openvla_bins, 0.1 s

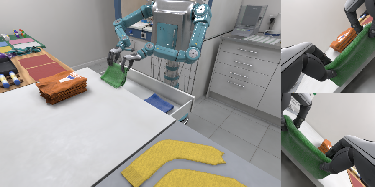R -208 -211 1155, -28 95 11, -49 -4 -87, 7, tips 16 31 125, 21 53 126, 5 53 127. L -111 -155 1067, -43 87 25, 74 18 65, 8, tips 16 -30 125, 22 -52 126, 4 -53 126. Base. Camera 1364, 0 -84 -54

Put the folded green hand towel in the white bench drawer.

133 122 130 132 129 125 0 128 128 128 128 128 128 128 128 128 133 122 131 131 130 124 0 128 128 128 128 128 128 128 128 128 128 128 128
